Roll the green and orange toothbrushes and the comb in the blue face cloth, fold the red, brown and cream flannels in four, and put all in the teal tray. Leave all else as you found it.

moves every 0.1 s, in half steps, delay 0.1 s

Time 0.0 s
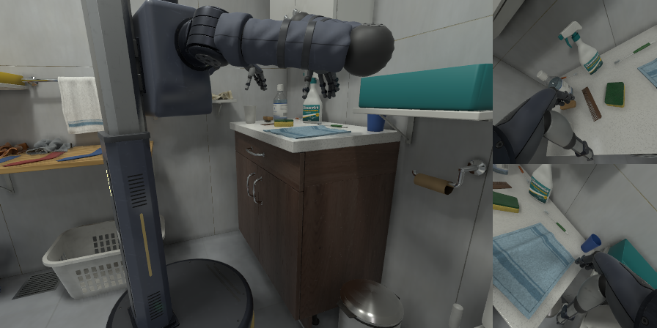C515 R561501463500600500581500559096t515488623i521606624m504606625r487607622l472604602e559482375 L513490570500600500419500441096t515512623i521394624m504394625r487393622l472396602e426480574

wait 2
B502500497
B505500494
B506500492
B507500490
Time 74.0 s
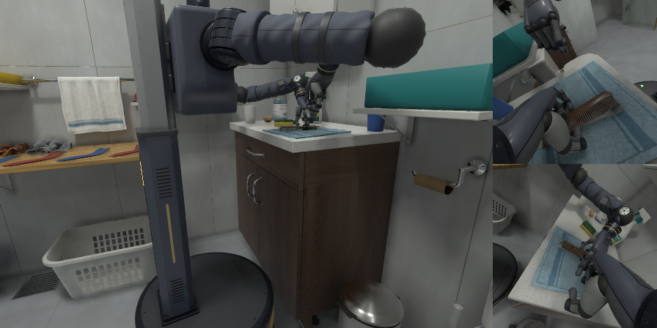C515 R558515464500600500484500599014t517526606i517567608m506543574r490540566l479539559e564480362 L557534506481598493465500594021t518478606i517428608m506456565r490458558l478459552e493499570

hold
Lt499498499i500502499
Lt499500500i500501500
Lt500502500i500498500
Lt500503500i500497500
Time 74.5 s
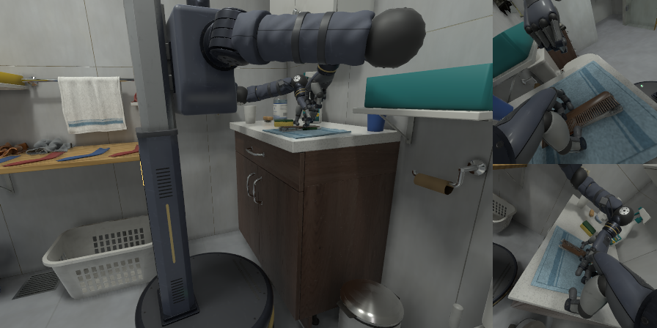C515 R558515464500600500484500599014t517526606i517567608m506543574r490540566l479539559e564480362 L557534506481598493465500594023t517479606i517428608m506456565r490458558l478459552e493499570

Lt499505500i499495500
Lt499508504i499492503m500501503r500500502l500500502
Lt499506504m500501506r500500504
Lt498504503m500500506r500501504l501502505
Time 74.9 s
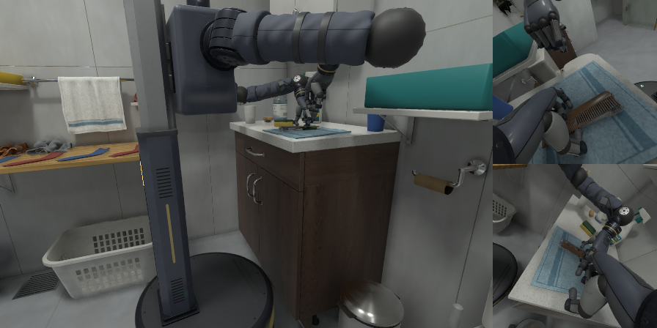C515 R558515464500600500484500599014t517526606i517567608m506543574r490540566l479539559e564480362 L557534506481598493465500594033t516486609i516420611m506457568r490458560l478459554e493499570

Lt499501501m500500506r500500504
Lr500500502l500500503
Lr500500502l500500502
Lr500500502l500500502
Lm500500501
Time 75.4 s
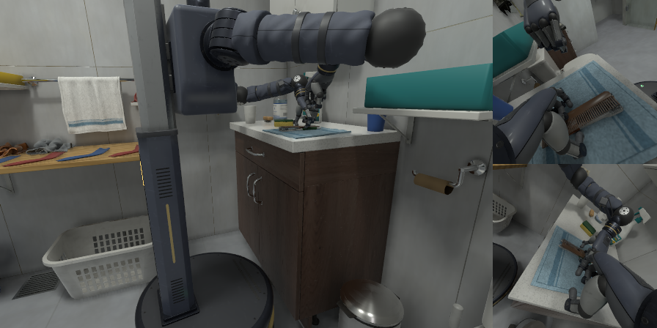C515 R558515464500600500484500599014t517526606i517567608m506543574r490540566l479539559e564480362 L557534506481598493465500594034t516488610i516419611m506457574r490458565l478461559e493499570

Lr500501501
Lr500501501
R497500500 L500498500
R495500504 L500492500
R489500512500498500500 L502480501
R484500518500496500500 L504468505
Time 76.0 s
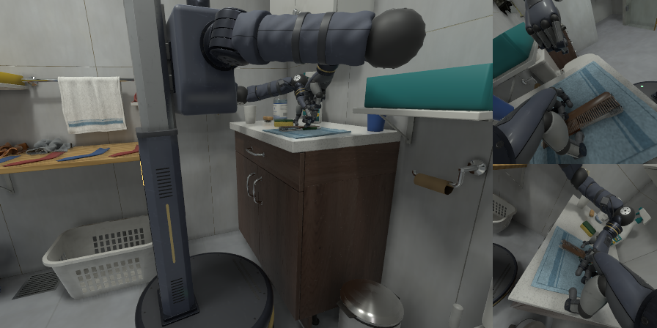C515 R557515465500600500484500599014t517526606i517567608m506543574r490540566l479539559e564480363 L557532506481598493465500594034t516488610i516419611m506457574r490459566l478461559e493498570

R479500526498494499500 L505464514500500497500t501492496i501508496
R473502537498492499500 L506470522499498494500t501488496i501512496
R470502545498492499500 L508480530497498493500i501511497
R471504551496494499500 L510488537497498490500t500498499i500500499
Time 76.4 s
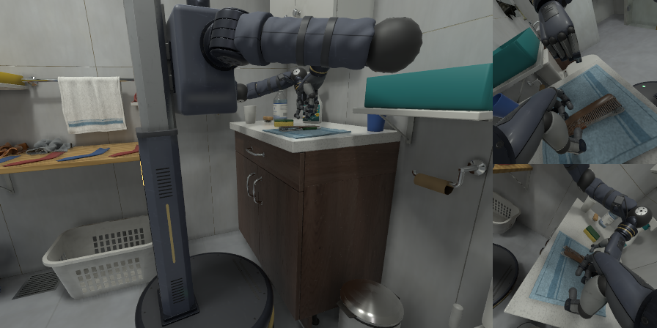C515 R551515472500600499478501598014t517526606i517567608m506543574r490540566l479539559e569482373 L559525510485598492465502594019t516477607i517430608m506457574r490459566l478461559e492495572

R470506552496494499500 L511494540497498490500t500498499i500500499m500500498r500500499l500500499
R469506554496494499500 L512496541497498490500t500501500i500502500m499500500r500500501l500500501
R471504553497496498500 L511496543497498488500t501498500
R471506553497496498500 L511498543497498488500t501500500i500501500m500500501r500500501l501500501
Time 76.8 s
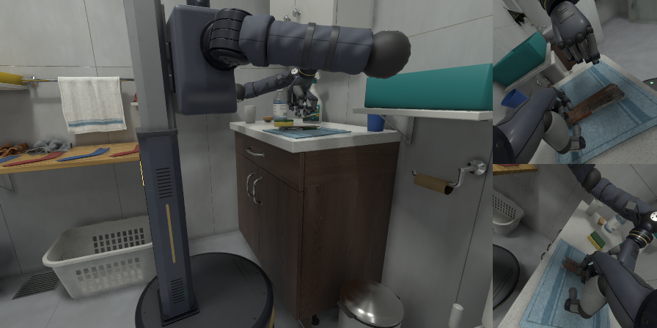C515 R545516484501600495474505597014t517526606i517567608m506543574r490540566l479539559e574483389 L562524519493599489464508593018t517477606i517431607m506457574r490459566l478461560e488495575

R469506554496494499500 L511498543498498489500t500496499i500503499m501500498r500500498l501500498
R469506554496494499500e509492573 L512498541497498490500t500501500i500501500m501500500r500500499l501500500
R473506552497494498500 L512498538497498490500t500498500i501503500m500500499r500500499l500500499
R473508552497494498500 L509502536497498490500i500500501m500500501r500500501l500500501
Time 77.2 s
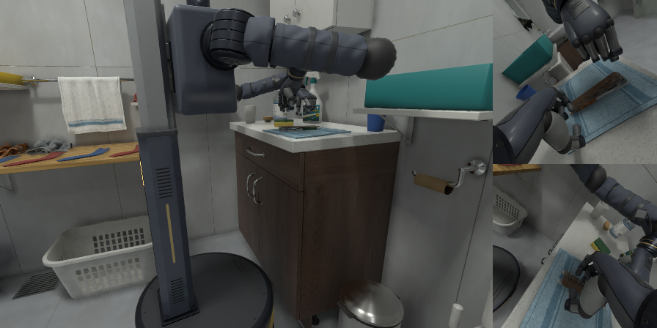C515 R538518496503600492470509595014t517526606i517567608m506543574r490540566l479539559e576482405 L565524528501599487463513592015t517475606i517433607m507457573r490459565l479461559e484496576

R473514552496496499500 L509508529499498492500i500502500
R475520551496496499500 L508516520499498494500i499499500
R479526549497494498500 L508522513i500499500
R481528548497494498500 L507526507
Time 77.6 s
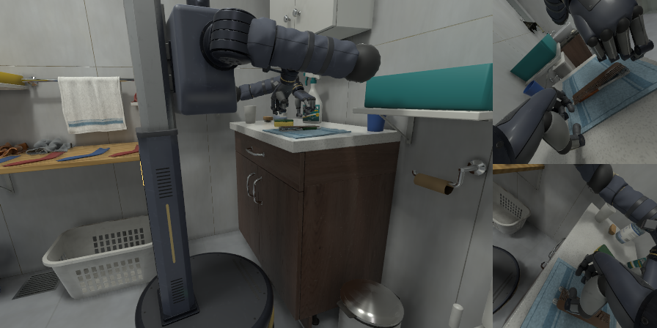C515 R533522507504599488466513593014t517526606i517567608m506543574r490540566l479539559e574484420 L567527533506599486463515591013t517473606i517433607m507457574r490460566l479461560e482497577

R482532546 L505528504e500502500
R483534544498496499500 L505528504e501504498
R486536537498496499500 L504522505
R490534525498498499500 L502518501
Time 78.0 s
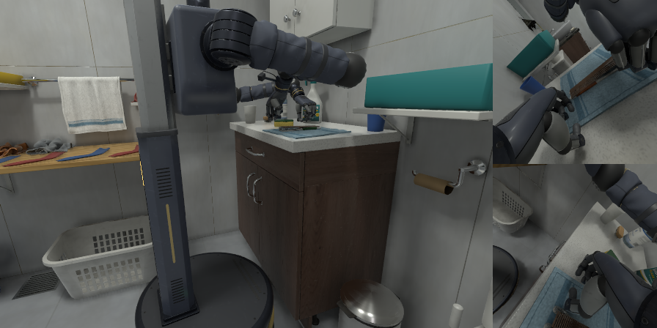C515 R529530516505599486464515592014t517526606i517567608m506543574r490540566l479539559e571487430 L568533534505599486463515591014t517473606i517432608m507457574r490460566l479461560e483499576

R493530513 L501512498
R498520506 L501506498
R499510502 L500504500
R500504500
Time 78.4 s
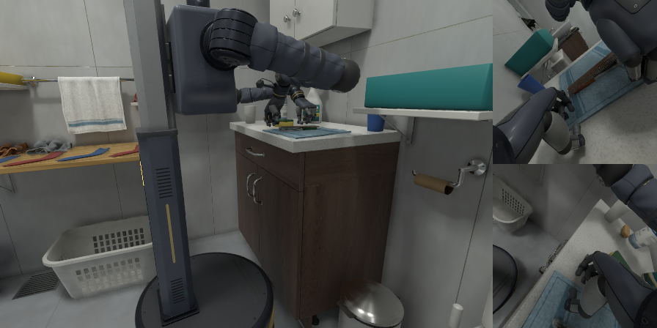C515 R529535518505599486464515592014t517526606i517567608m506543574r490540566l479539559e570489432 L568535534505599486463515591014t517473606i517432608m507457574r490460566l479461560e483500576

hold
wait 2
R498500499
R498502499 L500500500
R500504500 L500502500
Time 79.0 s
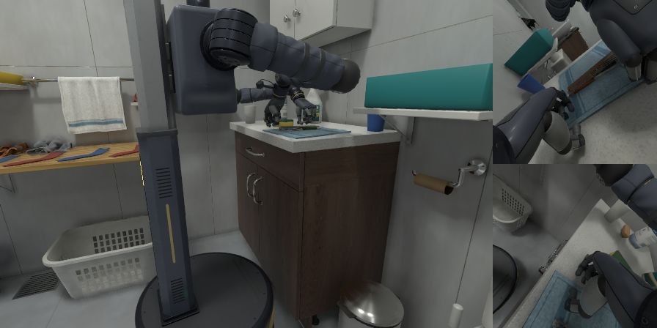C515 R528535518506599486464515592014t517526606i517567608m506543574r490540566l479539559e570490432 L568535534505599486463515591014t517473606i517432608m507457574r490460566l479461560e483500576

R501504498 L500506500
R500506497500498500500 L501508498
R500508497 L501508498498500499500
R500510497 L500508500
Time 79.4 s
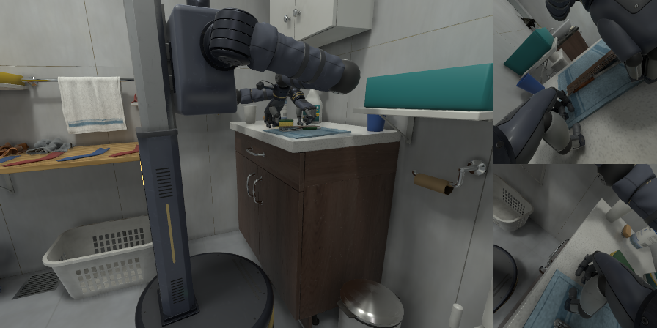C515 R529536518506599486463515591014t517526606i517567608m506543574r490540566l479539559e570490431 L568536534506599485463516591014t517473606i517432608m507457574r490460566l479461560e483500575

R500508497 L499506502
R500506497 L500504500
hold
R500502500 L498502499
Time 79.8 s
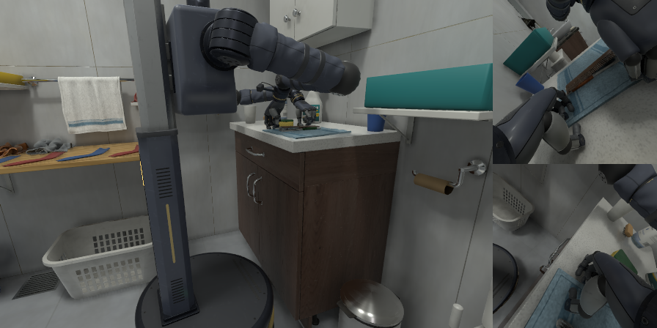C515 R529538517506599486463515591014t517526606i517567608m506543574r490540566l479539559e570491431 L568538534506599485463516591014t517473606i517432608m507457574r490460566l479461560e482501575

hold
L500500500
hold
hold
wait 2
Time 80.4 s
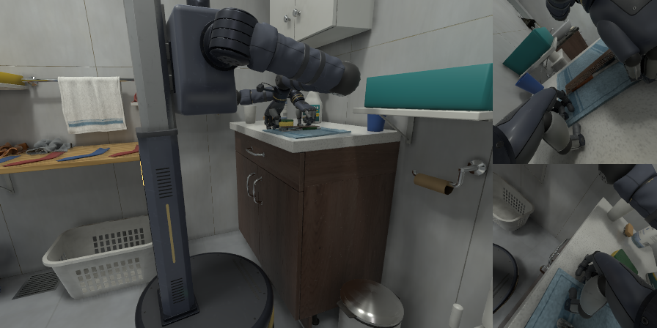C515 R529538518506599486463515592014t517526606i517567608m506543574r490540566l479539559e570491431 L568538534506599485463516591014t517473606i517432608m507457574r490460566l479461560e482501575

R500500500 L500500500
hold
hold
R500502500
L500502500
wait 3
L500500500503502500500
R500502497503500500500 L500502497504502501500
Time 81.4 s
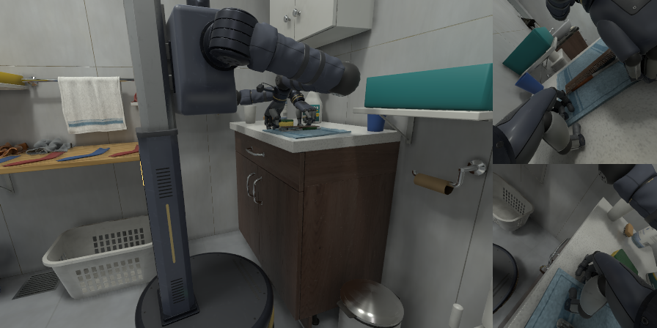C515 R529538518506599486463515592014t517526606i517567608m506543574r490540566l479539559e569491431 L568538534506599486463515592013t517473606i517432608m507457574r490460566l479461560e482501575

R500504497506500502500 L500502497506500502500
R501504498506500502500 L501502498508500503500
R501502498504500501500i500501500 Lt500501501
R501502498502500501500 L500502500502500501500
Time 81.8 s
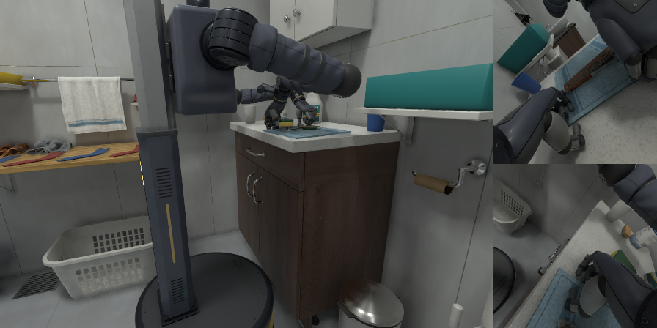C515 R529538517505599490463511592014t517526606i517567607m506543574r490540566l479539559e570493428 L568538534504599490463511592014t517473606i517433607m507457574r490460566l479461560e484500575

hold
R500502500i500500501 L500504500
R501504498t500501500i500499500 Lt500499500i500501500
Rt500504499i500497499m500500499r500500499l500500499 L500504497t500496499i500504499m500500499r500500498l500500499
R504504495t501506498i501495498m500500497r500500497l500500497 L501504496t501494498i501506498m500500497r500500497l500500497
Rt501507498i501493498l501500497 L502502494t501493498i501507498r500500497l501500497
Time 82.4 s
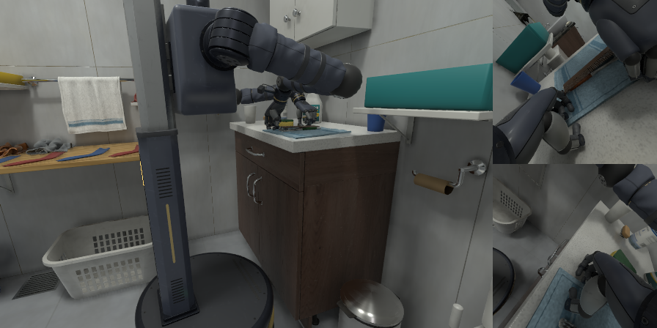C515 R529539517504599490463511592010t517529605i518565606m506544573r490540565l479539558e570493428 L568539534504599491463510592009t517470605i518436607m507457573r490459564l479461558e484500575

R502502494t500504499i500496499m500500497r500500497 L504502495t501496499i501504499m500500497r500500497
R502500494t500505499i500496499m500500497r500500497l501501498 L504502495t501495499i501504499m500500497r500500497l501499498
R501500496t500504499i500496500m500500497l500500498 L501502496i500504499m500500497l500500498
R502502497t500504499m500500497r500500497l500500498 L501504496t500495499m500500497r500500497l500500498
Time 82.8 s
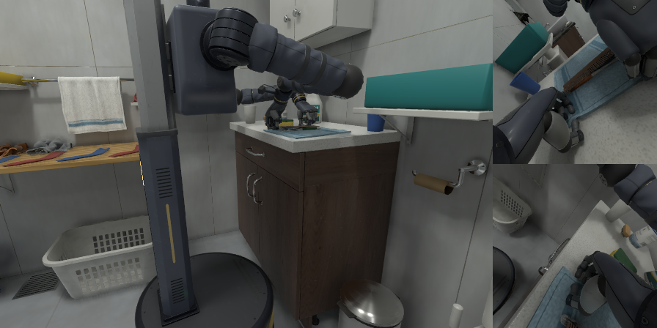C515 R529539516504599490463511592001t518536604i518560605m506543569r491540561l479540555e570493427 L569539533504599491463510592001t518465604i519441605m507457569r490460561l479460555e484500574

R502502497t501504499i501496499m500500497r499500497l500500498 L501504496t500495499i500504500m500500497l500500498
R502502494t501504499i501496499m500500497l500501498 L502502494i500504500m500500497r500499497l500499498
R502502494m500500497r500501498l500501498 Lt500495498m500500497l500499498
Rt500503500i500496500r500501498l500501498 L502504497t500495498i500503500m500499498r500499498l500499498
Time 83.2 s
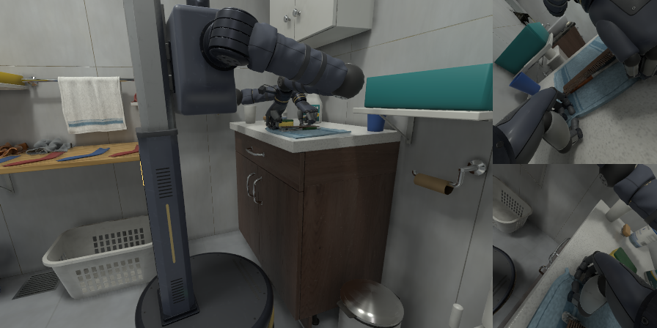C515 R530539515504599490463511592000t518539603i519557605m506543565r490540558l479541553e570493426 L569539532504599490463510592000t518463604i519444604m507457565r490459558l479460553e485501574

Rt500503500m500501498 Li500503500m500499498r500499498
R501504498t500503500i500496499r500501499l500501499 Ll500499499
Rt501504499i501495498m500501499 Lt501495498i501504500m500499499r499499499l500499499
Rr500502499 Lr499499499
hold
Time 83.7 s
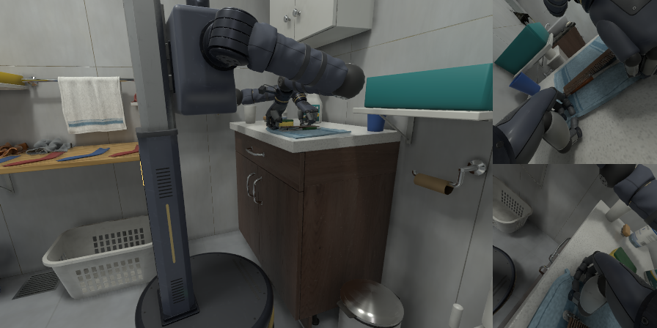C515 R530539515504599490463511592000t518540604i519556606m506545563r490542556l478542551e570493425 L569539531504599490463511592000t518462605i520445605m507455563r490458556l478458551e485501574

Rt501504499 Lt500494498
L500504500r500499500
Li500504499
R500502500i501495498
Li500505499
Rt501505498
Ri501495498
R501504498
R501502498 L502504501t501493497
L502502501
R501498498502500501500i500494497 L501498498502500501500
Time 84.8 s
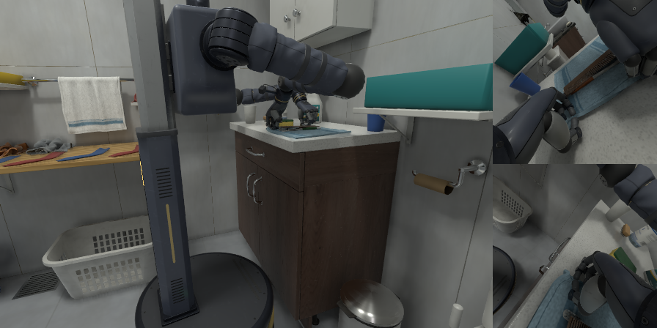C515 R530539515504599490463511592000t518541604i520555607m506545563r490543556l478542551e571493425 L569538531504599490463510592000t518462605i519445606m507455563r490457556l478458551e485501574

R502492497506500502500 L501492498503500502500
R504486495508500503500 L502488497506500502500
R503484492509500504500 L503482492508500503500i501506498
R501484491509500504500 L503480490509500504500
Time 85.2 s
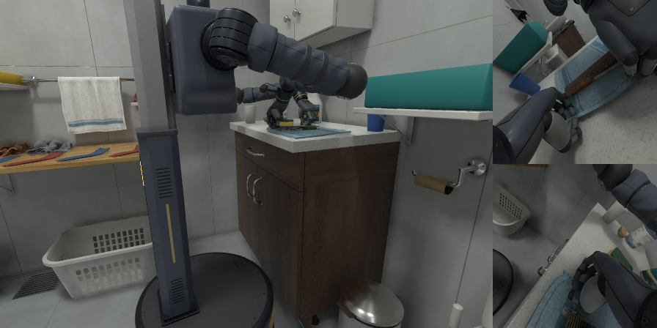C515 R530536514501600496463504593000t518541604i519555607m506545563r490543556l478542551e571494422 L570535530502600495463505593000t518462606i519445606m507455563r490457556l478458551e487499574

R503484490510500503500 L503482490510500503500t501492496
R504486491512500504500 L504484488512500504500
R504486491511500505500 L505486486512500504500
R503486490511500505500 L505486486511500505500
